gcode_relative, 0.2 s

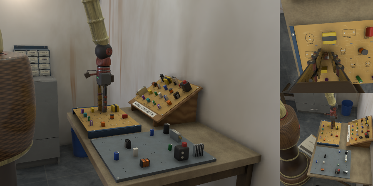R 562 35 40, 0 0 -100, -34 -94 0, 25. Camera -152 -984 412, 67 71 -23, 73 -68 4

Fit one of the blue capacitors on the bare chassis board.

G91 G1 X-0.1 Y0.1 Z2.5
